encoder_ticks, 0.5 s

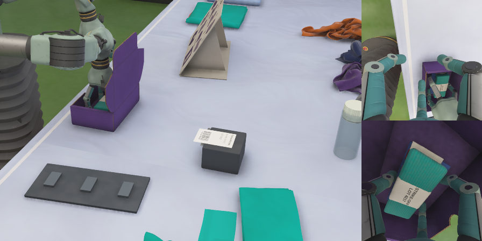R joints 92 21 -106 104 -118 89 78, 461 -58 823, 0 0 -100, -93 37 0, 87, tips 0 -60 146, 38 25 146, -41 26 147. L joints 100 34 -97 123 -126 102 68, 441 121 925, 18 0 -98, 97 17 17, 70, tips 0 43 145, 37 -22 146, -37 -21 145. Torso joints 307. Base. Camera 595 -1567 1656, 8 86 -51, 100 -8 3
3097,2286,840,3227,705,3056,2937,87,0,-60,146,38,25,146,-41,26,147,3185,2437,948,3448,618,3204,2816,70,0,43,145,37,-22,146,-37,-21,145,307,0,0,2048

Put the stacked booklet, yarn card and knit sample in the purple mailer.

3091,2286,837,3226,699,3051,2941,92,0,-64,146,41,27,146,-43,28,146,3185,2437,948,3448,618,3204,2816,70,0,43,145,37,-22,145,-37,-21,145,307,0,0,2048
